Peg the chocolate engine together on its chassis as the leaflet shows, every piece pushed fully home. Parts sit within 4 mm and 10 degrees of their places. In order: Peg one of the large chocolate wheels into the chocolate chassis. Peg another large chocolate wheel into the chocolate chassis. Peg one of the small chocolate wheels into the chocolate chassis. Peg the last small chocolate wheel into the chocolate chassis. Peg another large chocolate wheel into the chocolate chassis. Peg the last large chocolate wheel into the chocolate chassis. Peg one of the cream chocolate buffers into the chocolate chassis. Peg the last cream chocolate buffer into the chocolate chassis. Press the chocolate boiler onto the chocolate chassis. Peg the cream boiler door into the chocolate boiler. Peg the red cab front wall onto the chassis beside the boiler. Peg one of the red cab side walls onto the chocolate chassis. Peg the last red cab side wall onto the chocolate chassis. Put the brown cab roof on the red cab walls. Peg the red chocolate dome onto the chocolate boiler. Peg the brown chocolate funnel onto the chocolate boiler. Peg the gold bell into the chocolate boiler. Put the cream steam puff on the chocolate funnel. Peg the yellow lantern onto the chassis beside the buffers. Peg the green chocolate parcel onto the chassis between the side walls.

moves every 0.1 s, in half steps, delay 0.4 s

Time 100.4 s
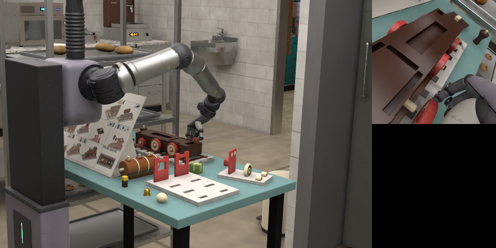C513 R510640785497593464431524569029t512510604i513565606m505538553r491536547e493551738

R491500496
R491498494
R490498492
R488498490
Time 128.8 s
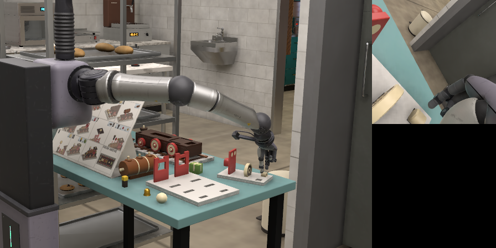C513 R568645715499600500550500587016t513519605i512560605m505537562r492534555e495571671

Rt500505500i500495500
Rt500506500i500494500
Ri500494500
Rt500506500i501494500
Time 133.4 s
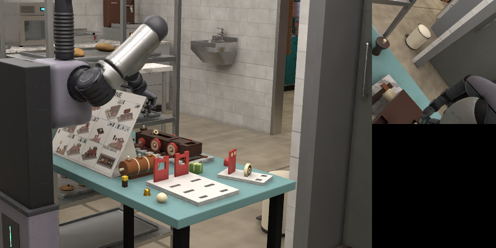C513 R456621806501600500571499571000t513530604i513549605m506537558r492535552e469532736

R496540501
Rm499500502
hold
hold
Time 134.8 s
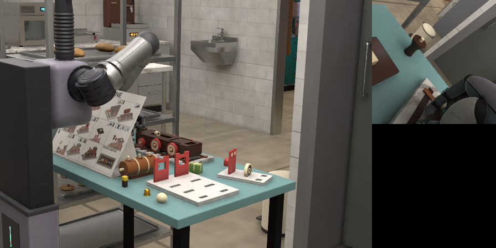C513 R451635810501600502572498570005t513527604i513552605m505537562r492533555e465541746

R602458442498522500500e547472423
R582478452498516500500
R555498468498510500500
R531510481
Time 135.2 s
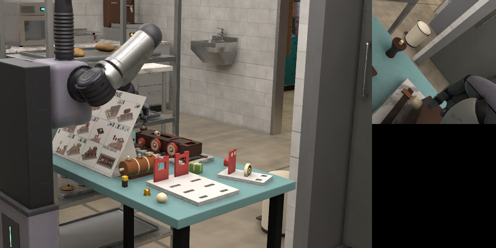C513 R460625805501600501576499565018t513518604i513561605m505537562r492533555e471533735

hold
hold
hold
hold
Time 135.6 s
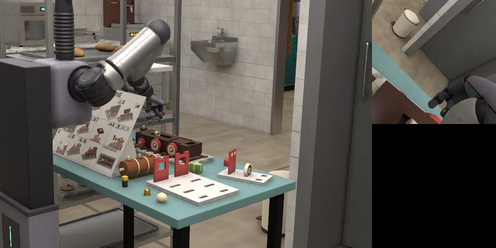C513 R473622798500600500581500559018t512518604i513561605m505537562r492533555e476532728

R498500500
hold
hold
hold
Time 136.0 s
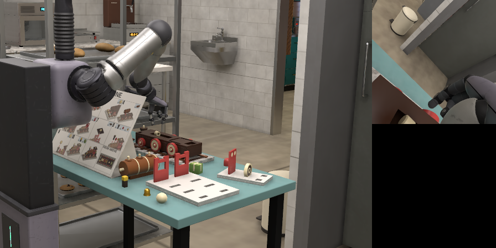C513 R474623797500600500581500558018t512518604i513561605m505537562r492533555e476532728

R498500500
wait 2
R497518496500498500500
R495534495500496500500
R495544495
R495542497
R498536498t500504500i500495499m500500499
R498528500t500502500i500497500m501500500
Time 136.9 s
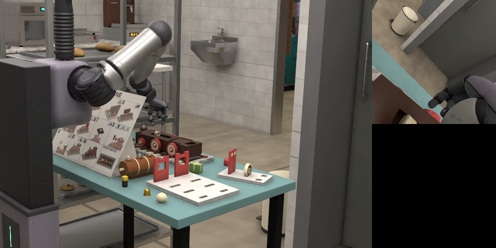C513 R474625797500600500581500559018t512518604i513561605m505537562r492533555e476533729

Rt500503500i500496500
Rt500499500i500501500m500500501
Rt500500501i500501500
Rt500503500i500497500
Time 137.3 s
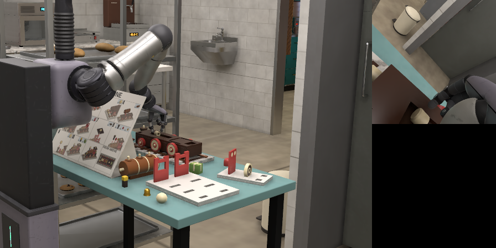C513 R473632797500600500580500560015t513520604i513558605m505537562r492533555e477536731

Rt500504500
Rt500504500i500496500
Rt500505500i500495500
Rt500504500i500495500
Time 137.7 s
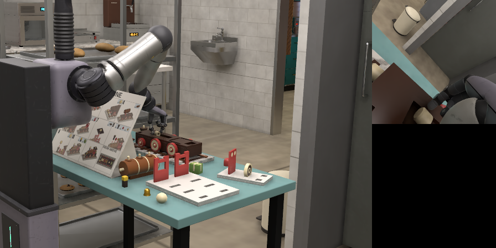C513 R473632797500600500580500560014t513521604i513558605m505537563r492533555e477537732

Rt500504500i500495500
Rt500501500i500497500
Rt501504499i501493498m500500498r500500499
Rt501506498i502491497m500500497r500500497
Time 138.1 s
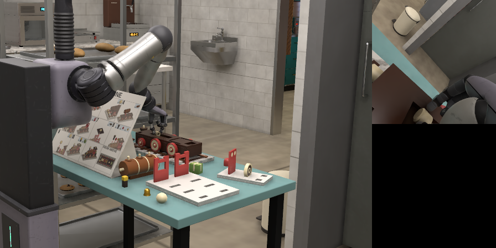C513 R474632797501600500580499560009t512525604i512556606m505537563r492533555e477537732

Rt501508498i502490497
Rm500500497
R498504498r500500498
Rm500500497r500500498
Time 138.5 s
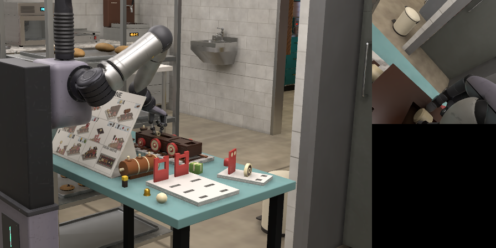C513 R473632797501600500580499560005t512527604i513553605m505537561r492534554e477537732

R498500498r500500498
R498494500
R495486503498498500500i500494499m500500498r500501498
R491478508500496500500
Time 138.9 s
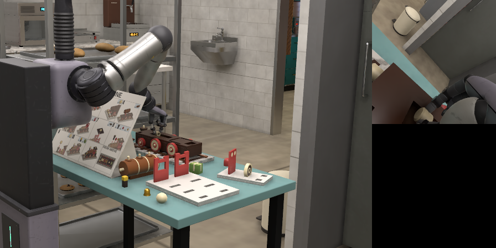C513 R473632797501600500580499560004t513527604i513552605m505537558r492534551e477537732

R480478521500490500500
R468484533500484500500i500496499m500501499r500501499
R461492541500480500500
R460500543500480500500t499494502i499505502m500500508r500499507
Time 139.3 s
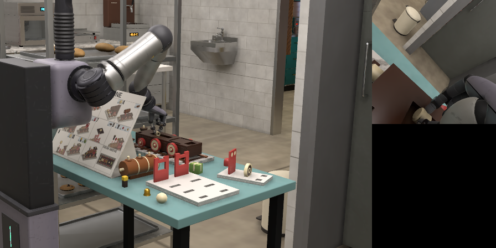C513 R473630797500600500580500560000t513531603i513549604m505537555r492534549e476536731

R470508533500484500500t500499501i500501501m500499507r500499507e494516522
R482510520t500502500i500498500m500500502r500499504
R491508508t500501499i500499499m500500501
Rt500493500i499507500r500500501
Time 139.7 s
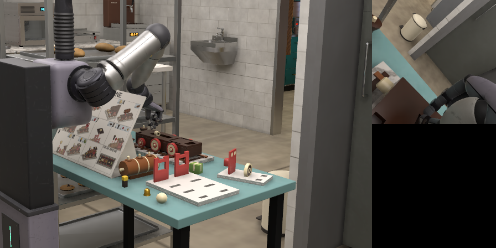C513 R468629803500600500574500567000t513532603i514547604m505537556r492535550e474535734

Rt500488501i499512501m500500502
Rm500500502
R498500500t500494501
hold
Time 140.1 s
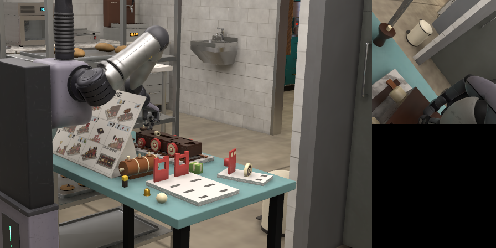C513 R466630805500600500571500570000t513531603i513548604m505537561r492534554e474537736

hold
hold
hold
R498480498
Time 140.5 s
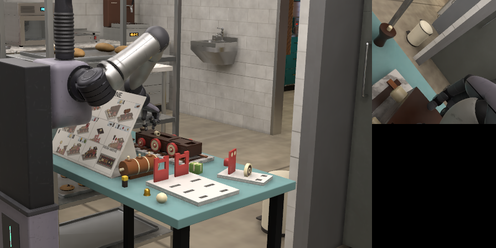C513 R466630805500600500571500570014t513520605i513558605m506537563r492534555e474538736

R498460498500496500500t500498500i500503500
R500438498500480500500
R502426498500462500500i500502500
R503426495500442500500
R506434491500428500500
R511446485500420500500e541492420
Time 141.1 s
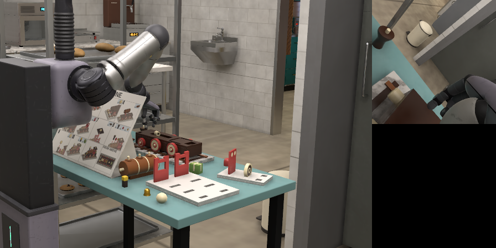C513 R466626805500600500569500572016t513519605i513560605m506537563r492534555e474535734

R518460480502416500500
R523474475502414500500
R527488472502414500500
R525506472502414500500
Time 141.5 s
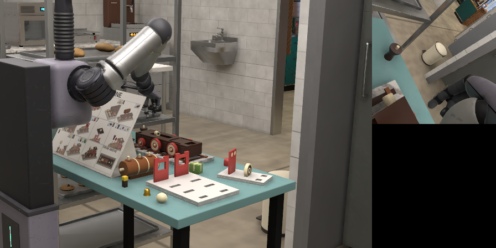C513 R467615804500600499540501592017t513519605i513561605m506537563r492534555e478530722

R523522475502414500500
R518538480502412500500
R513548485502414500500
R506554491502430500500
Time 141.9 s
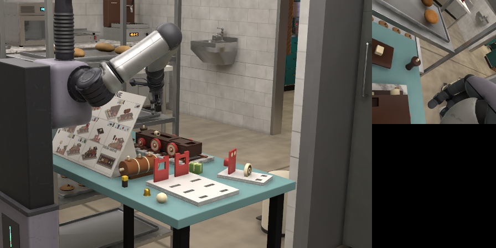C513 R470612799500600499494501600017t513519605i513561605m506537563r492534555e488537711

R503552495500450500500e518578507
R500536498500470500500e508548511
R498520498e505528503
Re501508504
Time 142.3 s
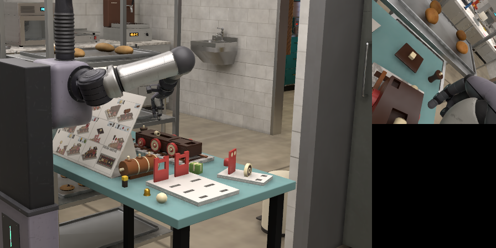C513 R473619797500600500451500587017t513519605i513561605m506537563r492534555e496555707

hold
hold
hold
R498516500502500502500t500502500
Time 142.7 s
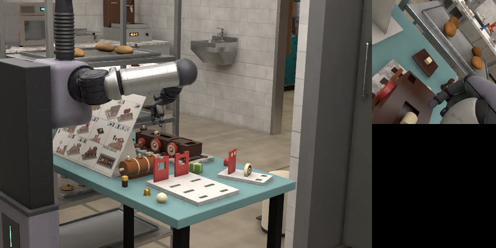C513 R474624796500600500440500580017t513519605i513561605m506537563r492534555e497561708

R500532500505500503500t500506499i500495499m500500499
R500542500t500501500i500498500
R500540500504498501500t500504499i500497499
R498534500t500499500i500500501
R498528500m500500501
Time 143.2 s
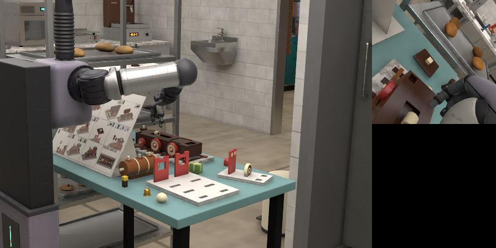C513 R473625796499600500440499580016t513519605i513560605m506537563r492534555e497563708

R498518500
hold
hold
Rt500501500i500499499
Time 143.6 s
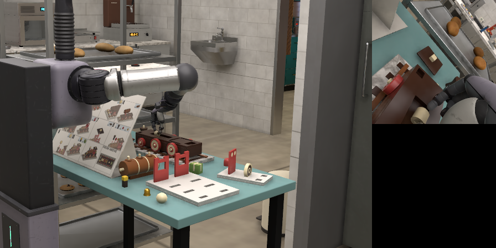C513 R474632796498600503439497579012t513522604i513558605m506537562r492534555e498566708

R496500503
Rt500503500i500495500
Rt500504500i500496500
R496498501t500504500i500496500
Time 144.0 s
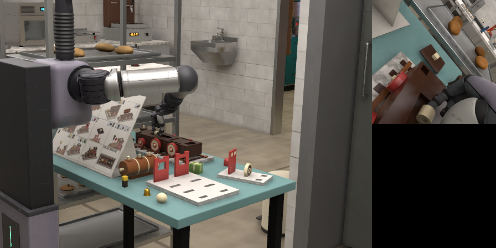C513 R474633796498600503439497579013t513521604i513558606m506536563r492534555e498567709

Rt500504500i500495500
Rt500504500
Rt500503499i500497499m500500499
Rt500506498i501494497m500500497r500500498
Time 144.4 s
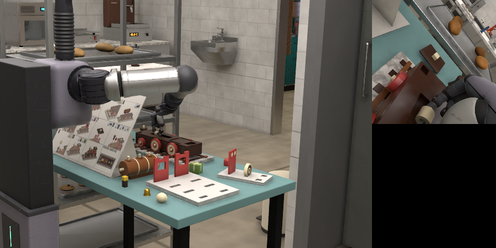C513 R474634797498600503439497579008t513524604i513553605m506537563r492534555e498567709

hold
Rt500508498i501492498m500500497r500500497
Rt501508498m500500497
Rr500500498
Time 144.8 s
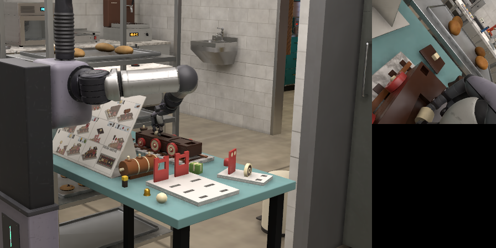C513 R474633797499600503439497579006t513526605i513552606m506537562r492534555e498567709

Rm500500497r500500498
hold
Rm500500497r500500498
hold
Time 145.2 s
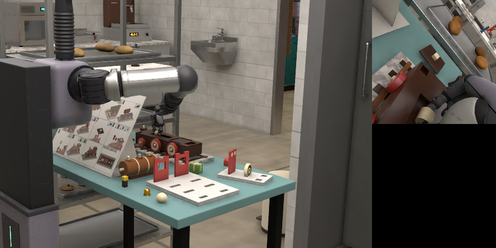C513 R474634797499600503439497579005t512526604i513551605m506537558r492534552e498567709

R498498500
R498494500m500501499r500501499
R498488500
R495482503
R488476509
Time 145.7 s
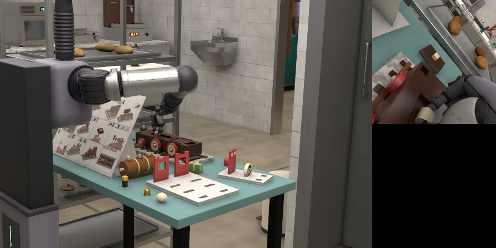C513 R474634797498600503439497579005t513526604i513551605m506537554r492534549e498567709

R473478520
R461482530e490490533
R453492538e488494541
R453500540e487498544
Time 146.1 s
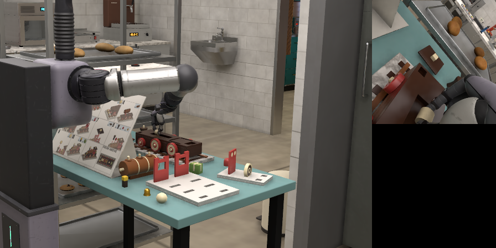C513 R473631797499600503439497579005t513526604i513551605m506538554r492535549e498565709

R463508530e489500535
R477510519e493506524
R489508508
R495506503
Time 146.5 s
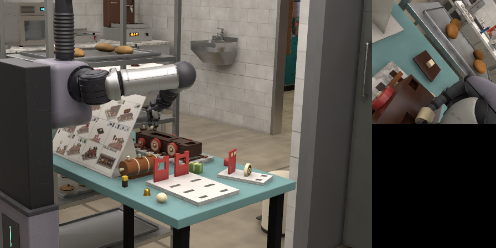C513 R466630803499600503439497579005t513526604i513551605m506538554r492535549e496564715

hold
hold
hold
hold
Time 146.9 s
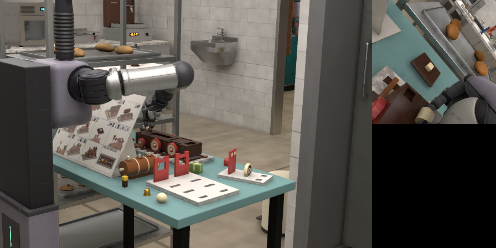C513 R465631805499600503439497579005t513526604i513551605m506538554r492535549e495565718

hold
Rt501506499i501495499
Rt500502500i500498500
Rt500499500i500501500
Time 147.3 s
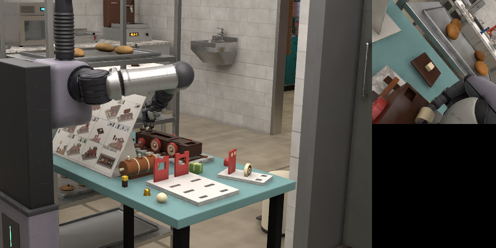C513 R465631805499600503439497579005t513526604i513551605m506538554r492535549e495565718

Rt500498500i500502500
Rt500497500i500503500
Rt500496500i500504500
Rt500493500i500508500m500500503r500499503
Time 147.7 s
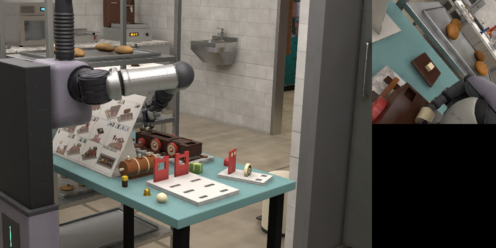C513 R465631805499600503439497579007t512525605i513552606m506538554r492535549e495565718

Rm500499506r500499505
Rm500499506
Rm499500504r500500504
Rm499500503
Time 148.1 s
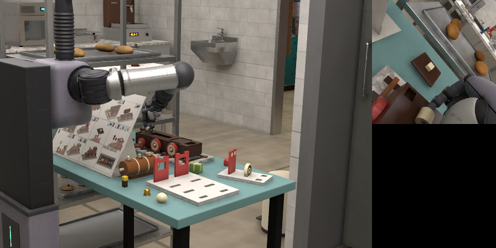C513 R465631805499600503439497579014t512521605i513557606m506538554r492535549e495565718

hold
hold
hold
R498478500
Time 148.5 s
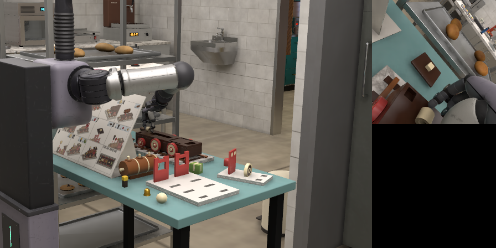C513 R465631805499600503439497579019t512517605i513562606m505537561r492534555e495565718

R498452498500504500500
R499414494500516500500
R499384484498532500500
R499372457498554500500e482378434
R501378426498570500500e468360406
R499408398498582500500e451356390
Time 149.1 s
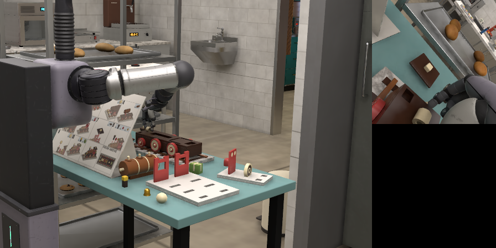C513 R465627805498600503440497580019t512517605i513562606m505537562r492534555e495561716

R500442384498586502500
R501470396499588504500
R501488424499590504500e424404457
R498496492497590505500
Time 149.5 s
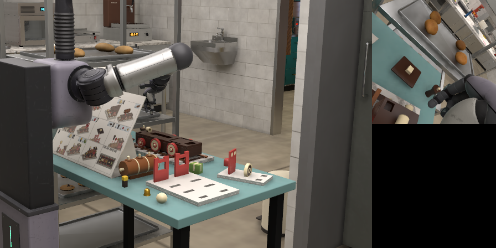C513 R465608797500600502466498594019t512517605i513562606m505537562r492534555e491540704

R498504558498590502500
R496522609498590502500
R491544626500588502500
R490570608502578502500
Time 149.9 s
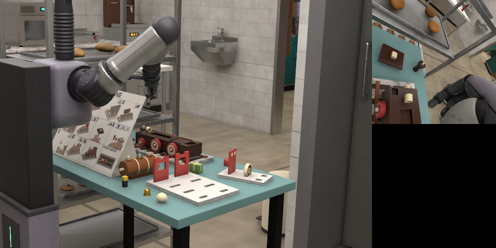C513 R465603782499600502513498599019t512517605i513562606m505537562r492534555e479523695

R490586580502566502500e458546641
R491586545502546502500e474548601
R494572522502528502500e487542568
R498546509
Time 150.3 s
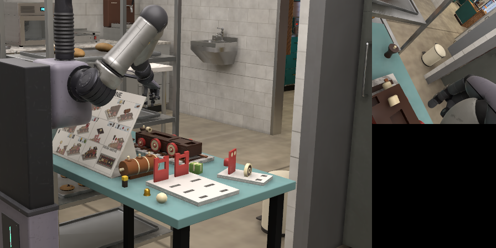C513 R466607797498600501558501581019t512517605i513562606m505537562r492534555e469521720

R498522502502506500500
R498508500
hold
hold
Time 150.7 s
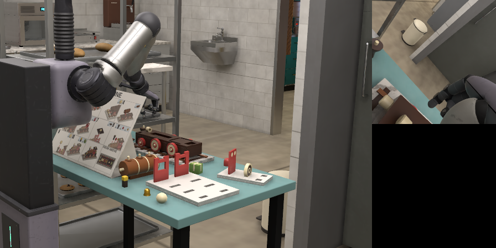C513 R465620804498600502577501564019t512517605i513562606m505537562r492534555e466528734

hold
R500516498
R499532496498498498500
R499544496
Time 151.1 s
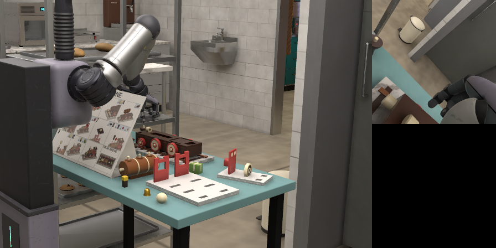C513 R465622805498600503578500563019t512517605i513562606m505537562r492534555e466528735

R498544498t501501500i500498500
R498536498t501506499i500493499r500500499
R498528500t500501500i499498500r500500501
Rt500501500
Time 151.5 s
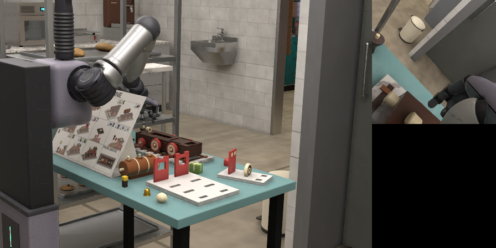C513 R465626804498600502577500563019t512517605i513562606m505537562r492534555e466530737

R498508500r500500501
hold
Rt500503500i501494499
Rt500505500i501493499
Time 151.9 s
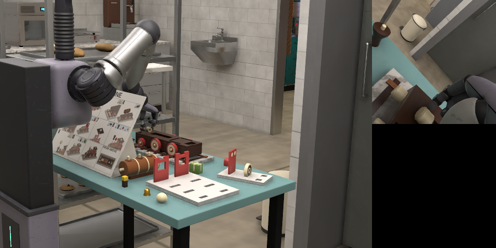C513 R465631804499600501577500564016t513520604i512559606m505537562r492534556e466533739

Ri500494500
Rt500504500i500496500
Rt500499500i499500500
R500500498t500503499i501496498r500500499
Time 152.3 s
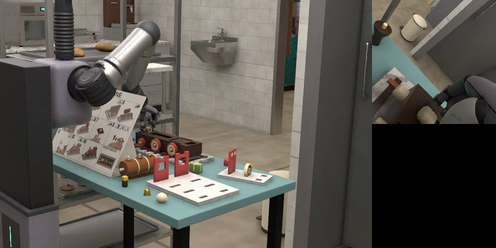C513 R464631804499600502577500563011t513522604i513555605m505537562r492534556e466533740

Rt500506498i501493498m500500497r500500497
Rt500507498
hold
Rm500500497r500500498
